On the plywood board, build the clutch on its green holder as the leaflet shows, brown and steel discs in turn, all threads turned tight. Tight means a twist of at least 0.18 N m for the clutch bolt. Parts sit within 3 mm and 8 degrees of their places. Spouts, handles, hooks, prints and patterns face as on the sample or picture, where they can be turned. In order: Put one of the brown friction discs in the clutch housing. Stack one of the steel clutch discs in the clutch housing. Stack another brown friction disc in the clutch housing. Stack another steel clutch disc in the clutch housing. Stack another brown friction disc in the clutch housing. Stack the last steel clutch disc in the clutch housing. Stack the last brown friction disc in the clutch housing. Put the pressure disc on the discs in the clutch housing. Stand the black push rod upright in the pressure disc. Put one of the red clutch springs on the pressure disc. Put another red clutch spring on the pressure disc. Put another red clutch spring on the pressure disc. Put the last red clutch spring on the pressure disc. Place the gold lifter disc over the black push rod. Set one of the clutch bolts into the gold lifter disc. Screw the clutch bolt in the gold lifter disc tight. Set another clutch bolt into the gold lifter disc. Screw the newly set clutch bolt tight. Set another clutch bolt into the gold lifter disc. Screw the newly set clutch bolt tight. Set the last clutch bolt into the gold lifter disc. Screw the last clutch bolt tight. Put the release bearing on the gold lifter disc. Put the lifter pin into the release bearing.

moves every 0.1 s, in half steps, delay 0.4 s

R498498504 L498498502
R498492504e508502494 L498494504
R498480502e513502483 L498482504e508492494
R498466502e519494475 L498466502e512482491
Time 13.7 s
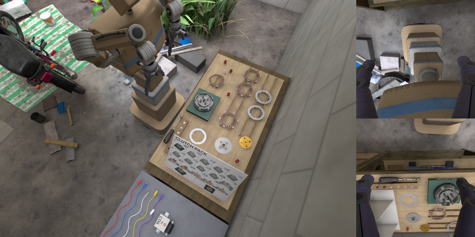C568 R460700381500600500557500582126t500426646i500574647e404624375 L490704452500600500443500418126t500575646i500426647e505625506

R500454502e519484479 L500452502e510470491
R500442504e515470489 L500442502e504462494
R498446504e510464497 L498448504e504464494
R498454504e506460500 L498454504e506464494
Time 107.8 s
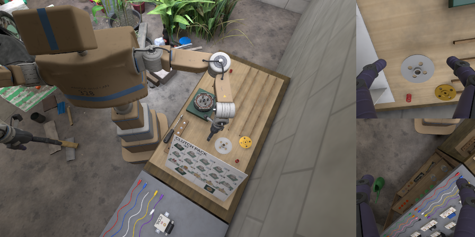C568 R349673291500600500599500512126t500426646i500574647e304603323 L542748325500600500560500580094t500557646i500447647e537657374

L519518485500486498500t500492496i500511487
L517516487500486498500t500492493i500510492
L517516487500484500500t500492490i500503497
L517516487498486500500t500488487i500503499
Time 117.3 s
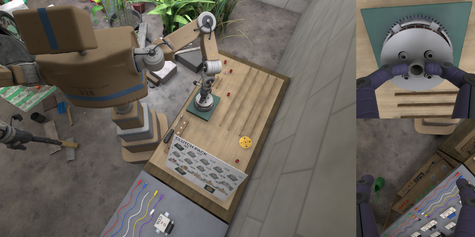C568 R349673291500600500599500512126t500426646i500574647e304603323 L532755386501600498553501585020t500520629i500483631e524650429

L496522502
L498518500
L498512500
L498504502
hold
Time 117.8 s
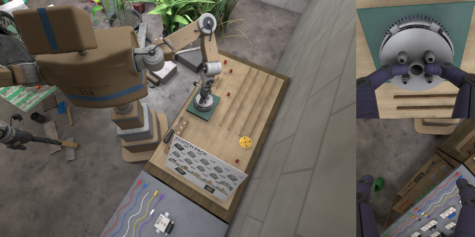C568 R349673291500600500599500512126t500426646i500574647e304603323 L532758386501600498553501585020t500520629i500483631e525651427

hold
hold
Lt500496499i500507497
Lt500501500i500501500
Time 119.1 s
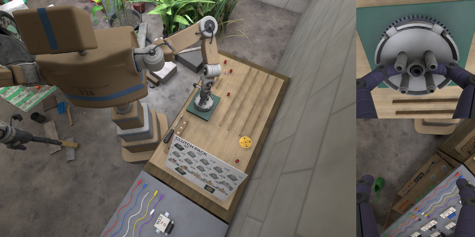C568 R349673291500600500599500512126t500426646i500574647e304603323 L532762386501600498553501585034t500526630i500476631e526653426

hold
L498484502
L496470500
L494450496500502500500e489484515
L491436484498506500500e489484513
L481450455496512498500
L470476424496516498500
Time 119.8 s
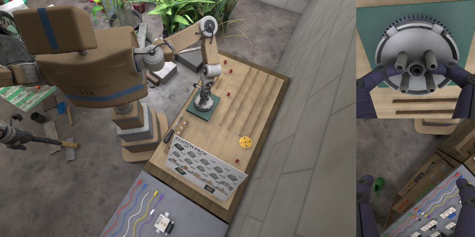C568 R349673291500600500599500512126t500426646i500574647e304603323 L532761386501600498553502585034t500525630i500475630e526652426

L461496404494520498500
L456506402492522496500
L451512405492526494500
L445514409492526494500
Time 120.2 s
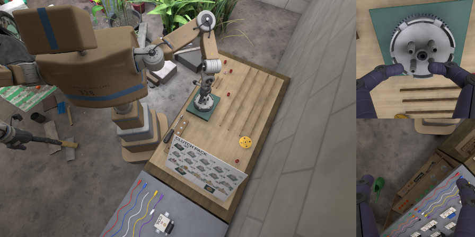C568 R349673291500600500599500512126t500426646i500574647e304603322 L531751382501600496557502582034t500525630i500475630e524649428

L443518413492526494500
L441520415492528494500
L437522417492528494500
L431522420492528492500
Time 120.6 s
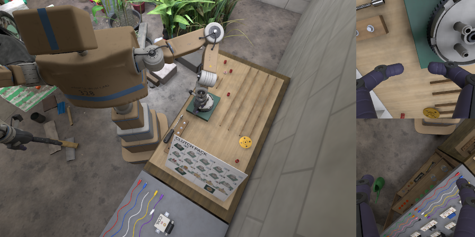C568 R349673291500600500599500512126t500426646i500574647e305603322 L522752362503600492569504572033t500525630i500475630e533653411

L428520428492526492500e489532378
L422520432492526492500e477530375
L414520439492524492500
L411520445494522492500
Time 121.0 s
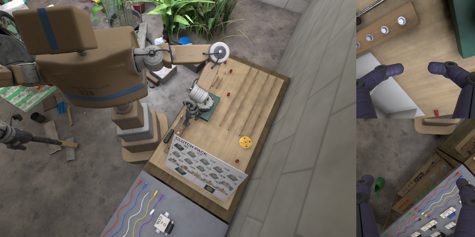C568 R349673291500600500599500512126t500426646i500574647e304603323 L512756345504599486581505559033t500525630i500475630e538660388

L411520445496520494500
L415520443496518494500
L429518442496512496500
L445516441
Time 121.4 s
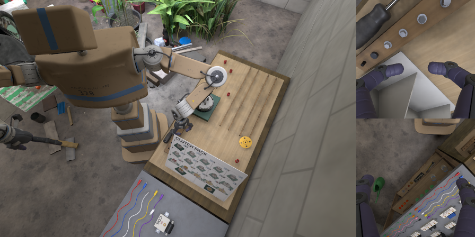C568 R349673291500600500599500512126t500426646i500574647e304603323 L497761330506598480591503542033t500525630i500475630e533667362

L465510452
L478506465
L491500482e485496485
L496498496
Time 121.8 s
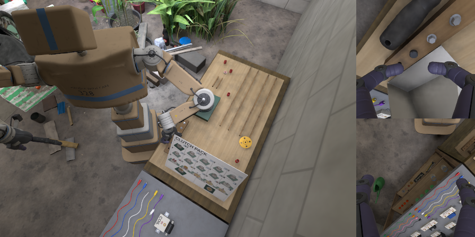C568 R349673291500600500599500512126t500426646i500574647e304603323 L477767316508597475596500529033t500525630i500475630e519674341

hold
hold
hold
hold
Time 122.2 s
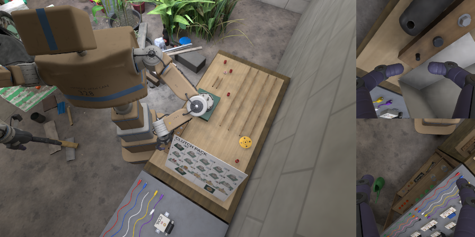C568 R348673291500600500599500512126t500426646i500574647e304603323 L472769308508597475596500529033t500525630i500475630e513676335

L500498502
hold
hold
L500496502
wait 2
L500504502t500495500i500505500
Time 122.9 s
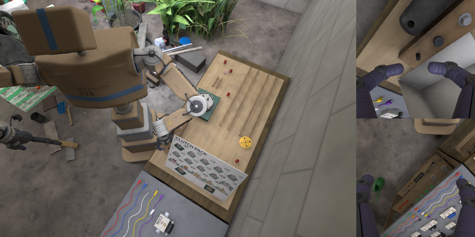C568 R349673291500600500599500512126t500426646i500574647e304603323 L472769308508597475596500529033t500525630i500475630e513675335

L502510504
L502512504
L500512504t500497500i500505500
L500512502
L498508502t500498500
L500506502t500500499i500503499
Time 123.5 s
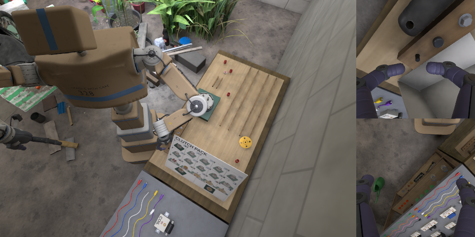C568 R349673291500600500599500512126t500426646i500574647e304603323 L472769308508597475596500529029t500523630i500477630e514676335

L500506502t500495497i500510495
Lt500499499i500503499
Lt500499501i500497501
Lt500501502i500494503
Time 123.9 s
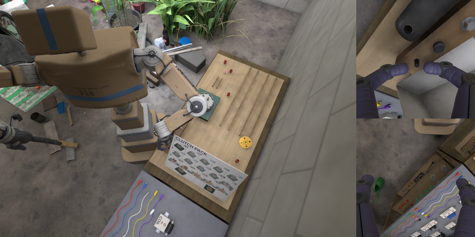C568 R349673291500600500599500512126t500426646i500574647e304603323 L473773308508597475596500529020t500519630i500483630e514678336

hold
Lt500495501i500504501
Lt500494500
Lt500494500
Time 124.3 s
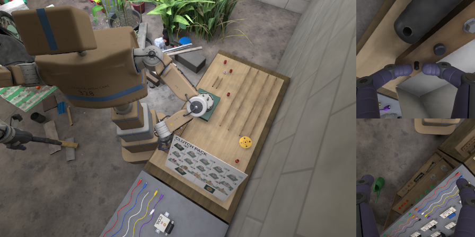C568 R349673291500600500599500512126t500426646i500574647e304603323 L473774308508597475596500529013t500517629i500487629e514678336

Lt500496500i500505500
Lt500497500i500505500
Lt500502500i500502500
Lt500500498i500502498
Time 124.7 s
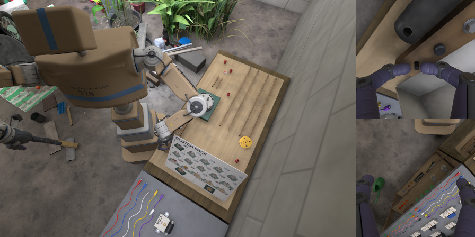C568 R349673291500600500599500512126t500426646i500574647e304603323 L473774308508597475596500529011t500513630i500486631e514678336

Lt500498497i500505496
hold
Lt500496499i500505498
hold
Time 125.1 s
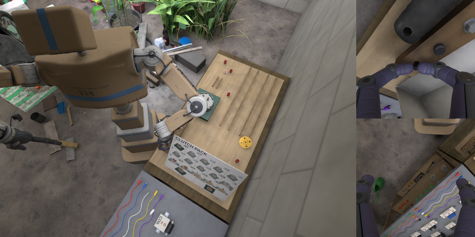C568 R349673291500600500599500512126t500426646i500574647e304603323 L473774308508597475596500529005t500511631i500490631e514678336

hold
hold
L498486502i500506497
L498474502
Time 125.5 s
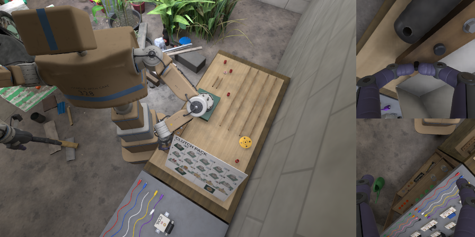C568 R349673291500600500599500512126t500426646i500574647e304603323 L473774308508597475596500529004t500511629i500491629e514678336

L500462502
L502456508
L514456531
L531460558
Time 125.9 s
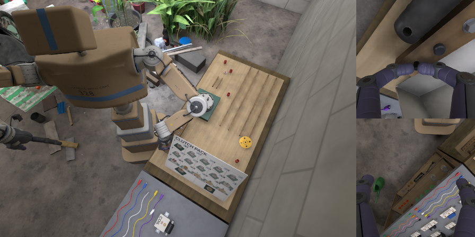C568 R349673291500600500599500512126t500426646i500574647e304603323 L473773308508597475596500529003t500510630i500491630e514678336

L556466573
L574470572
L584472563502506500500
L589472559502512500500
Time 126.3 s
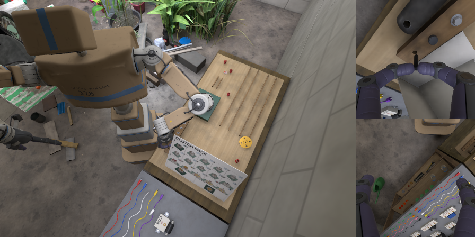C568 R348673291500600500599500512126t500426646i500574647e304603323 L474765310507596475596500529003t500510630i500491630e516674337

L590470563500520500500
L586470569500528500500
L578470576500536500500
L571470582500538498500
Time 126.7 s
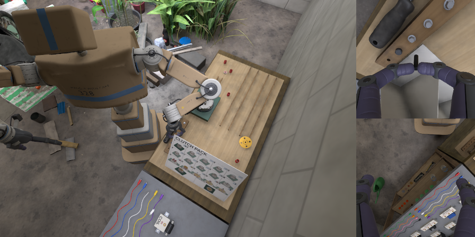C568 R349673291500600500599500512126t500426646i500574647e304603323 L488759324507597475596500527003t500510630i500491630e530668355

L563472585498540498500e468464652
L559474587498540500500e456472637
L553478591500540500500e448474617
L549482593500540500500
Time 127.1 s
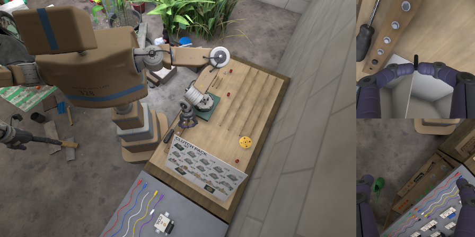C568 R349673291500600500599500512126t500426646i500574647e304603323 L504754336503597475599500513003t500510630i500491630e538659391

L548488597500540498500
L546492598500538498500
L542496598502532500500
L533500586502526500500e474484528
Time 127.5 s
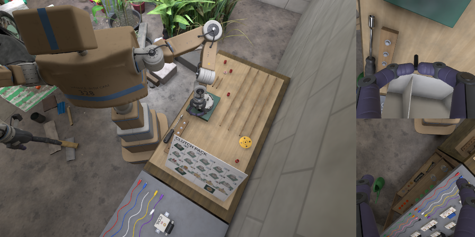C568 R349673291500600500599500512126t500426646i500574647e304603323 L519748356495596474598500481003t500510630i500491630e529652420

L524502567500518498500
L515500545500512498500
L505498524
hold
